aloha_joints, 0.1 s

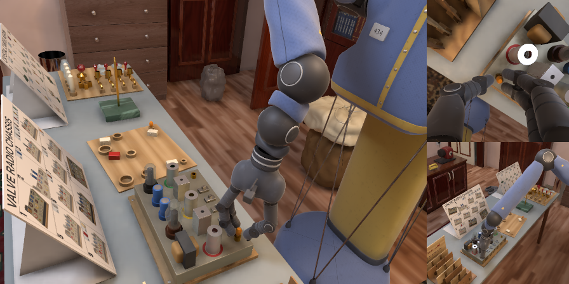R joints 115 -10 -132 90 -45 15 -115, 761 214 90, 15 0 -99, 57 -81 9, 13, tips 0 -19 176, 15 17 178, -15 17 178. Torso joints 692. Base. Camera 1089 617 651, -42 -72 -55, -89 46 8
[2.005, -0.177, -2.301, 1.579, -0.792, 0.267, -2.003, 0.09, 0.000, -0.019, 0.176, 0.015, 0.017, 0.178, -0.015, 0.017, 0.178, 0.692, 0.000, 0.000, 0.000]

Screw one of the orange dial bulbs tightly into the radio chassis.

[1.977, -0.157, -2.266, 1.572, -0.839, 0.247, -2.164, 0.09, 0.000, -0.020, 0.176, 0.015, 0.017, 0.178, -0.015, 0.017, 0.178, 0.692, 0.000, 0.000, 0.000]
